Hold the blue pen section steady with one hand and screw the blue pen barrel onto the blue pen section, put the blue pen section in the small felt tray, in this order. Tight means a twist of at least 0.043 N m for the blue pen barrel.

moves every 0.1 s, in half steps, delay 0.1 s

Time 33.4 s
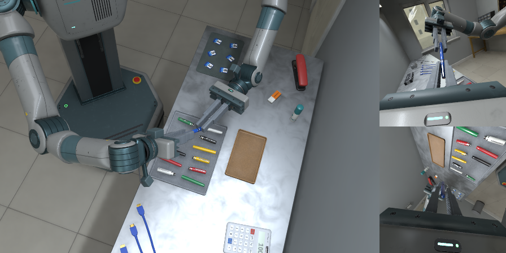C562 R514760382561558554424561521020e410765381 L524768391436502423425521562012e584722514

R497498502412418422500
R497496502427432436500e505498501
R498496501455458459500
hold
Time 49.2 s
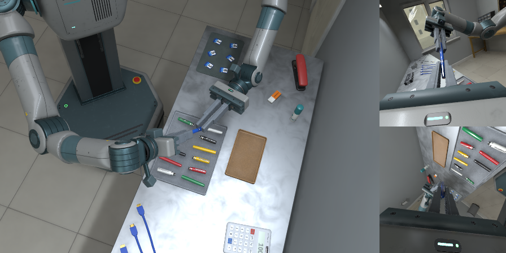C562 R514760382561558554421542545012e410765381 L524768391437501423425521562012e584723514

R498496501587582576500
R498496501587582576500
R497498502586582575500
R497498502586584575500e505506504
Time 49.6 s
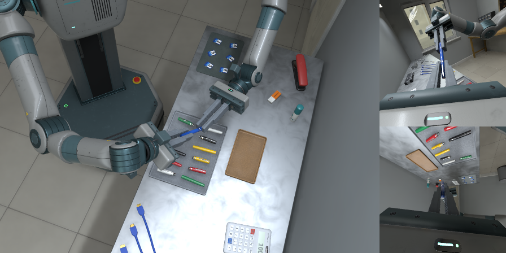C562 R514760382561558555449476582012e410765381 L524768391437501422424521562012e584723514

R498498501587584576500
R498496501587582576500
R498498501587582576500
R498498501587582576500
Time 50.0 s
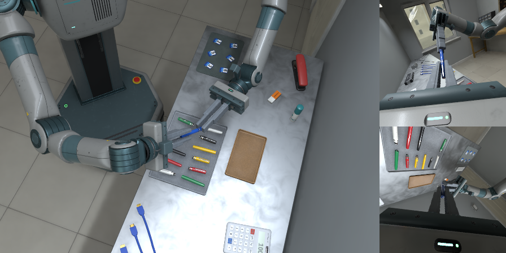C562 R514760382561558555510426567012e410765382 L524768391437501422424521562012e584723514

R498498501587582576500e506502503
R497498499585582577500
R498498501585582577500
R498498501585584577500
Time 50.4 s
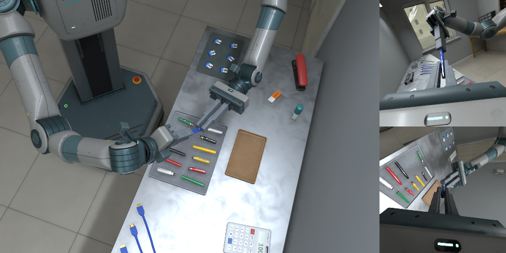C562 R514760382561558555565424507012e411766382 L524768391437502422424521562012e584723514

R498498501587584576500e506502503
R497498499587584576500
R497498499587582576500
R498498501587582576500 L497498502
